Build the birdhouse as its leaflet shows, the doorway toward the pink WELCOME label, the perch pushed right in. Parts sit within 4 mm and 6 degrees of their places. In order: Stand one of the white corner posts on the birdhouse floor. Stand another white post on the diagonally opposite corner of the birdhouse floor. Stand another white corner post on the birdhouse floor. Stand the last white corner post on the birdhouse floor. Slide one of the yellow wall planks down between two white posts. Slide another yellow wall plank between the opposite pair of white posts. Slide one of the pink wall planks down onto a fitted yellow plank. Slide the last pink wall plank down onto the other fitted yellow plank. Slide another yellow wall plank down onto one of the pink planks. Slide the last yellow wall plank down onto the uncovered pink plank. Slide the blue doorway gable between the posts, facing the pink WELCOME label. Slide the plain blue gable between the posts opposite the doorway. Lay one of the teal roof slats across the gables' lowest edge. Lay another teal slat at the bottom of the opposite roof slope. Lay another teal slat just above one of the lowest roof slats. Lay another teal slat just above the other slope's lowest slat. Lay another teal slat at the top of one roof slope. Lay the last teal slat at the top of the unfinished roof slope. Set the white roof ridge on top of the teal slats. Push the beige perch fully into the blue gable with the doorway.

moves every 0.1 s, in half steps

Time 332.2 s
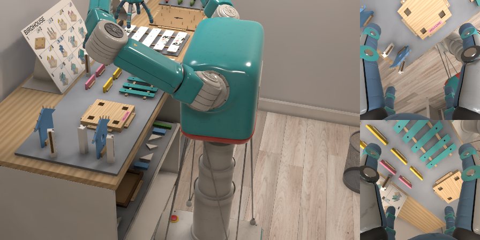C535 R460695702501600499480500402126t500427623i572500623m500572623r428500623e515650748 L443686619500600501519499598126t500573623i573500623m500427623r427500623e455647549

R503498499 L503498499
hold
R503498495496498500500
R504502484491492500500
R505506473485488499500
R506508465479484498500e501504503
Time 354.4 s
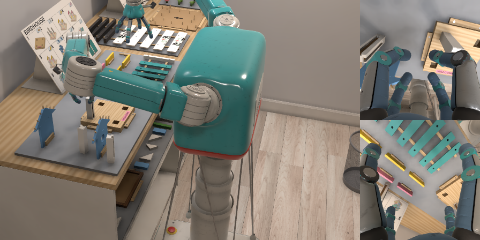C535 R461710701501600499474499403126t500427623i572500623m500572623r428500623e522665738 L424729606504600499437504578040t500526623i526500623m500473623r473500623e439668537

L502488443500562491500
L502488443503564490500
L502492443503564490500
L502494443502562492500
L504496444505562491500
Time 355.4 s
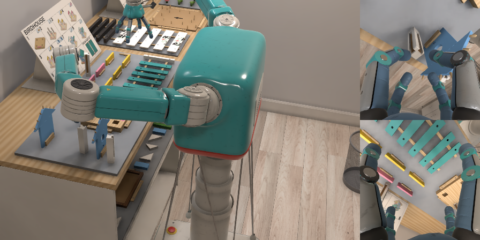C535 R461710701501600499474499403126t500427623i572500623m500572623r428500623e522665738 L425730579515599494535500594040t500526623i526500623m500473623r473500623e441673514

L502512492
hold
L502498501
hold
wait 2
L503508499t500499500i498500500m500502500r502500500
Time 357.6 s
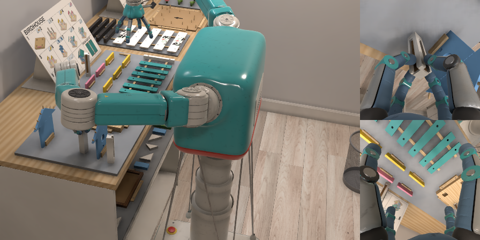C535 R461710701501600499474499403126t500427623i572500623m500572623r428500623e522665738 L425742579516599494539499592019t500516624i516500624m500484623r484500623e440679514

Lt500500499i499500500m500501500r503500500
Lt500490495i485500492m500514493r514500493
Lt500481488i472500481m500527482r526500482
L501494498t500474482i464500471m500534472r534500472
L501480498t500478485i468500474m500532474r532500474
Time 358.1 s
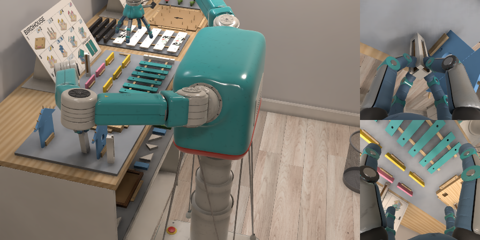C535 R461710701501600499474499403126t500427623i572500623m500572623r428500623e522665738 L425742578516599494539499592011t500512621i512500622m500487622r488500622e440679514

L502462501r531500475
L503444504500498500500m500531475
L506430510499492502500
L518432536500472504500
L533442564500450504500e500458540
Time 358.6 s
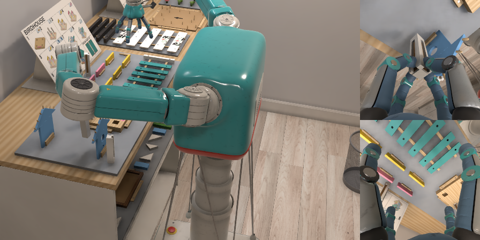C535 R461710701501600499474499403126t500427623i572500623m500572623r428500623e522665738 L428726584514599496525500597011t500512621i512500622m500487622r488500622e440672515

L541460579500438504500e498462553
L542474584499434506500e497474555
L542484584500432504500e497482559
L544490585503432504500e501480561
L542496584504432502500
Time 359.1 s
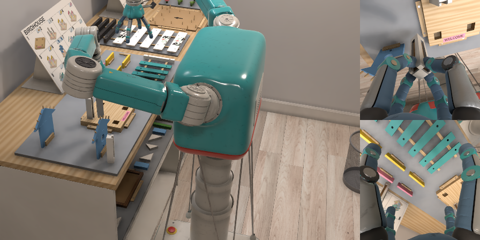C535 R461711701501600499474499403126t500427623i572500623m500572623r428500623e522665738 L438722607511599505465499594011t500512621i512500622m500487622r488500622e440665531

L544498585504432502500
L543502583503432499500
L543508583504432497500
L544514585505432498500
L542520584505432498500
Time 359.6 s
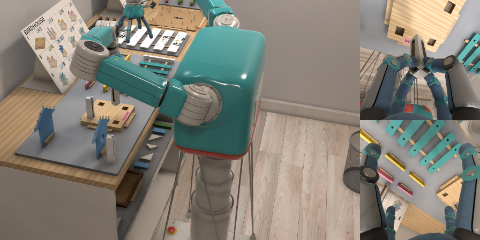C535 R461710701501600499474499403126t500427623i572500623m500572623r428500623e522665738 L449724630506599513417498555011t500512621i512500622m500487622r488500622e442662549

L539530574504438496500
L532536561504450496500
L522538540504466497500
L512534520503484499500
L504520504503494499500
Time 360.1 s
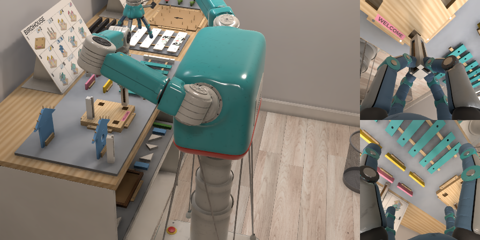C535 R461710701501600499474499403126t500427623i572500623m500572623r428500623e522665738 L455734642504598518403500525011t500512621i512500622m500487622r488500622e445664563

hold
hold
hold
L502498501497500501500
L504500502493498501500
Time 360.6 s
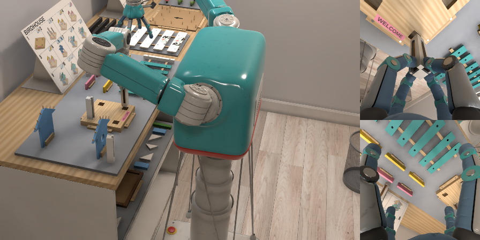C535 R461710701501600499474499403126t500427623i572500623m500572623r428500623e522665738 L455734642504598518403500525011t500512621i512500622m500487622r488500622e445665563

L504502502490498502500
L502502501492498503500
L502504501494500504500
L503508499495500502500
L503512499
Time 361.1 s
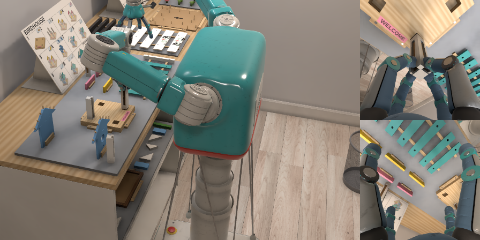C535 R461710701501600499474499403126t500427623i572500623m500572623r428500623e522665738 L455737642502599510403500524011t500512621i512500622m500487621r488500621e447665567

L503516499
L503520499
L503522499
L502514501
hold
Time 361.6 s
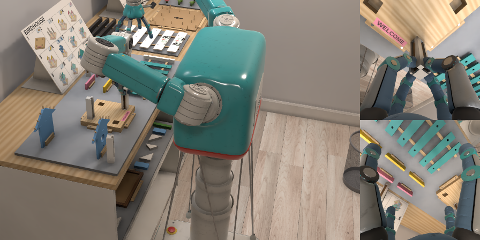C535 R461710701501600499474499403126t500427623i572500623m500572623r428500623e522665738 L455741642502599510403500523011t500512621i512500622m500487621r488500622e446668568

L503498499
hold
Lt500483489i475499482m500525483r525499483
Lt500494497i490500495m500509495r509500495
Lt500501500i501500500m500499500r499500500
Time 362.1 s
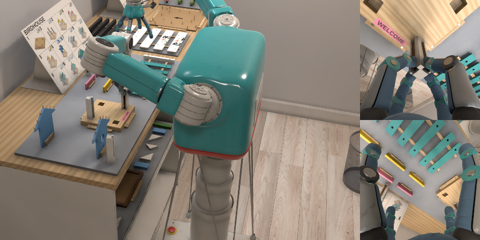C535 R461710701501600499474499403126t500427623i572500623m500572623r428500623e522665738 L455741642502599510403500524012t500512621i512500622m500487622r487500622e446668568

Lt500502500i502500500m500498500r498500500
Lt500504500i503500500m500497500r497500500
Lt500505500i504500500m500497500r497500500
Lt500509501i509500501m500494500r494500500
Lt500511502i511500502m500494501r494500501
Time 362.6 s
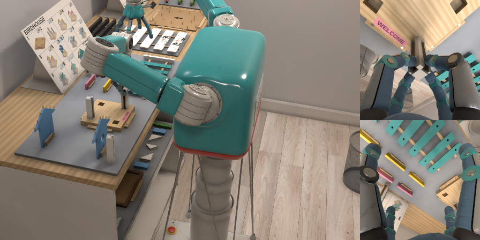C535 R461710701501600499474499403126t500427623i572500623m500572623r428500623e522665738 L455742642502599510403500524024t500519622i517500621m500481622r482500622e446668568

Lt500509502i512500502
Lt500503501i510500502r497500501
Lt500499501i504500501
Li499500500
Lt500498500i497500500
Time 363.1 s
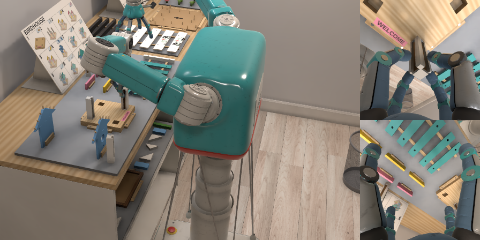C535 R461710701501600499474499403126t500427623i572500623m500572623r428500623e522665738 L455742642502599510403500524032t500523624i525500623m500478623r478500623e446668568

Li497500500
hold
hold
hold
L500482500t500499500i499500500r501500500
L500466496
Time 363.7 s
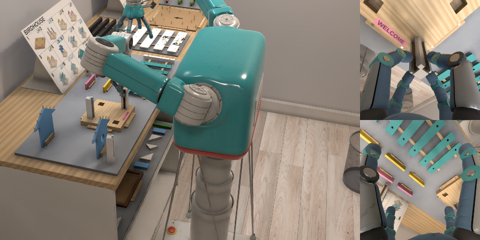C535 R461710701501600499474499403126t500427623i572500623m500572623r428500623e522665738 L455741642502599510403500524031t500523623i523500623m500478623r478500623e446667568

L499448479498510504500
L499440457495522506500
L496440428490538511500
L495452403487550513500r499500500
L494462389484558514500
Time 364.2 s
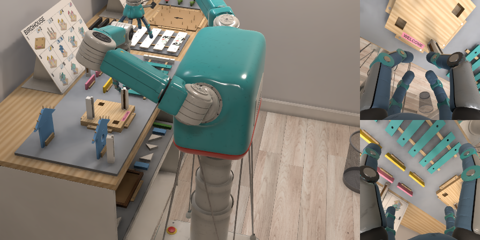C535 R461710701501600499474499403126t500427623i572500623m500572623r428500623e522665738 L454728631498600505410496543030t500522623i522500623m500478623r479500623e445657556

L494472387482560513500e498466420
L494480387478562511500e500470420
L494484385478560509500
L494490385477560506500
L494496385477560506500
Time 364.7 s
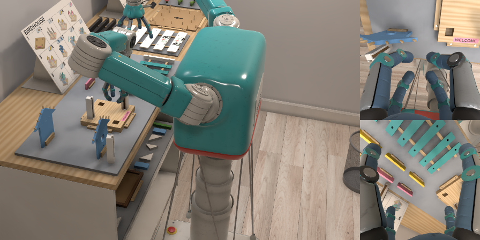C535 R461710701501600499474499403126t500427623i572500623m500572623r428500623e522665738 L452722596485599491452501588030t500522623i522500623m500478623r478500623e445651533

L494504387475558505500
L495512390473556504500
L496522406477548502500e510508440
L498530425479538501500
L498534454487524500500
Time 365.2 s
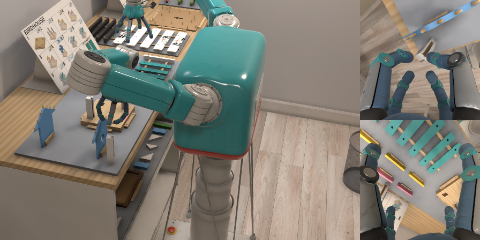C535 R461710701501600499474499403126t500427623i572500623m500572623r428500623e522665738 L450726571476595480493518598030t500522623i522500623m500478623r478500623e447653515

L500530478494512499500
L501516494
L501504498
hold
hold
hold
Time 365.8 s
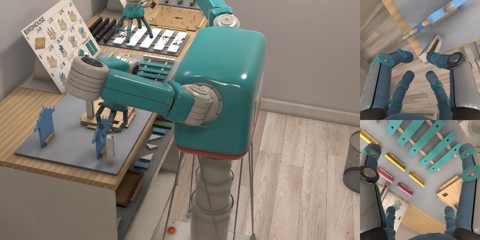C535 R461710701501600499474499403126t500427623i572500623m500572623r428500623e522665738 L450732567475594478502523597030t500522623i522500623m500478623r478500623e447655513

hold
L503508499
L503520499
L503532499
L502536501499500502500
L504534502
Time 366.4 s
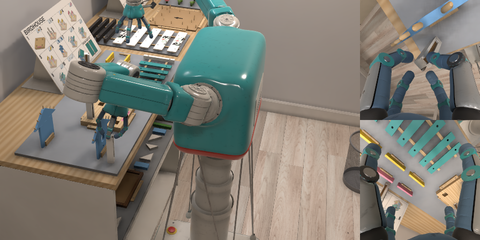C535 R461710701501600499474499403126t500427623i572500623m500572623r428500623e522665738 L450737567475594478502523597030t500522623i522500623m500478623r478500623e444660515

L503526499500500500500
L503514499
hold
hold
hold
Lt500495500i495500500m500504500r505500500
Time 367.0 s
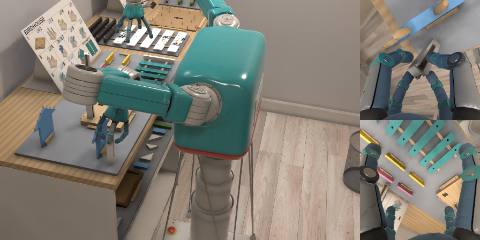C535 R461710701501600499474499403126t500427623i572500623m500572623r428500623e522665738 L450742567474594478502524597030t500522623i522500623m500478623r478500623e443662517

hold
Lt500495500i495500500m500504500r505500500
Lt500495500i495500500m500504500r505500500
Lt500495500i495500500m500504500r505500500
Lt500499500i496500500m500505500r501500500
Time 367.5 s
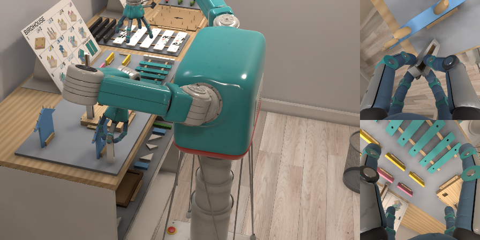C535 R461710701501600499474499403126t500427623i572500623m500572623r428500623e522665738 L450742567474594478502524597019t500515624i517500624m500482623r483500624e443662517

Lt500491494i486500492m500513493r514500492
Lt500481488i473500482m500526483r527500482
Lt500474482i466500472m500533473r535500472
Lt500477484i468500474m500531476r534500473
L500488500i469500475
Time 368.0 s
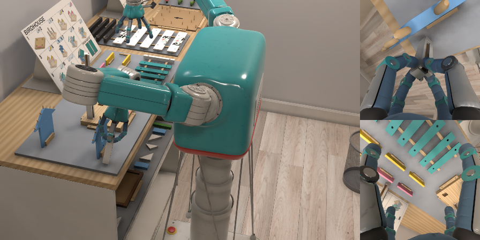C535 R461710701501600499474499403126t500427623i572500623m500572623r428500623e522665738 L450742567474594478502524597011t500511621i512500621m500487621r485500623e443662517

L500470500i470500477
L500450500m500530478e518462491
L502432501e523454485
L500412504500496500500e529450483
L499394511500490500500
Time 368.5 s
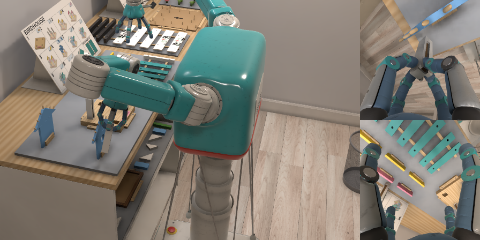C535 R461710701501600499474499403126t500427623i572500623m500572623r428500623e522665738 L450731567474594478501523597011t500511621i512500621m500487621r485500623e448653513

L497384528503478499500
L498386548506462496500i469500476r529500477
L498412566507448495500
L498446580506438496500e501470577
L497478586504434496500e497482590
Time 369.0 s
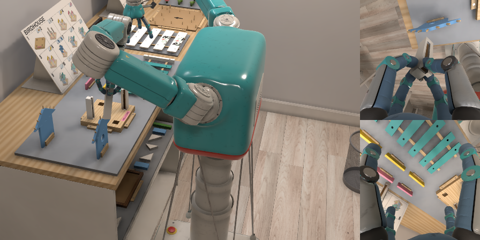C535 R461710701501600499474499403126t500427623i572500623m500572623r428500623e522665738 L450704581487596475465519592011t500511621i512500621m500487621r488500621e452642523

L497502586504434497500
L497524586501432498500
L498542584496432498500
L498560584495434497500
L499574582494436499500
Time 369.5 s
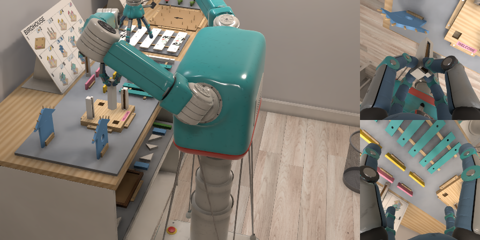C535 R461711701501600499474499403126t500427623i572500623m500572623r428500623e522665738 L449711604506596472419521554011t500511621i512500621m500487621r488500621e450646549

L499586573494444499500
L501588556494458499500
L501576534496472500500
L501556516499486502500m501530477
L502534505
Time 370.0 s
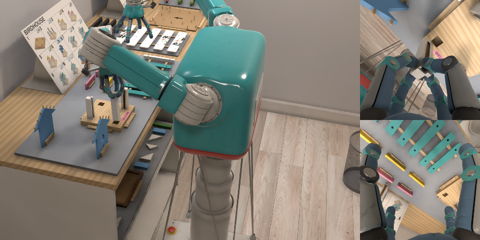C535 R461711701501600499474499403126t500427623i572500623m500572623r428500623e522665738 L448732618517594471405524522011t500511621i512500621m500487621r488500621e448660565

Lm501530477r529499478
L503500499500500500500m501530477
Lm502530477
Lm502530477
L501498498504500502500m502530477
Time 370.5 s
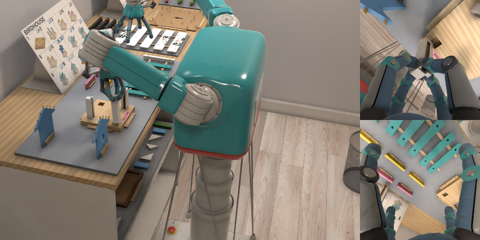C535 R461710701501600499474499403126t500427623i572500623m500572623r428500623e522665738 L449735618517594472405524522011t500511621i512500621m500487621r488500621e447661565

L503498499507500504500m502530477r528499478
L503496499511500505500i469499476m502530477r528499478
L504496497515500505500t501478484i469499476m502530477r528499478
L502498496515500505500t501478484i469499476m502530477r528499478
L502498496514500507500t501478484i469499476m502530477r528499478
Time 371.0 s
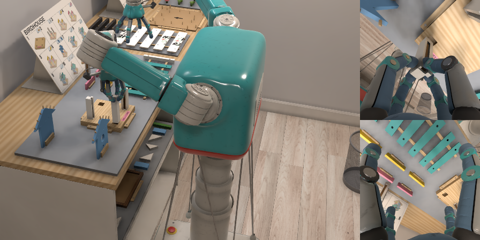C535 R461710701501600499474499403126t500427623i572500623m500572623r428500623e522665738 L448735617512598482404517524011t500511621i512500621m500487621r488500621e446658560

L503496499514500507500t501478484i469499476m502530477r528499478e500482478
L504496497513500505500t501478484i469499477m502530477r528499479
L504498497510502503500t501478484i470499477m502530477r528499479
Lt501478484i469499477m503530477r528499479
L502498501502500501500t501478484i469499476m503530477r528499479
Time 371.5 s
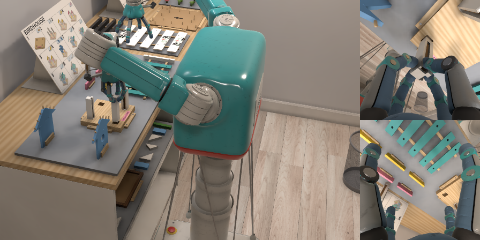C535 R461710701501600499474499403126t500427623i572500623m500572623r428500623e522665738 L449735617509599491404511526011t500511621i512500621m500487621r488500621e446656555

Lt501478484i469499476m503530477r528499479
Lt501478484i469499476m503530477r528499479
L501500498t501478484i469499476m503530477r528499479
L501506498499500502500t501478484i469499476m503530477r528499479
L501514498t501478484i469499476m503530477r528499479
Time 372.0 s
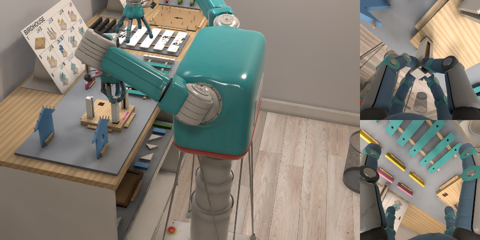C535 R461710701501600499474499403126t500427623i572500623m500572623r428500623e522665738 L449736617508599491404510526011t500511621i512500621m500487621r488500621e446656555

L501518498t501478484i469499476m503530477r528499479
L501518498t501478483i469499476m503530477r528499479
L503520499t501478484i469499476m503530477r528499480
L502518501t501478484i469499476m503530477r528499480
Lt501478484i469499476m503530477r528499480
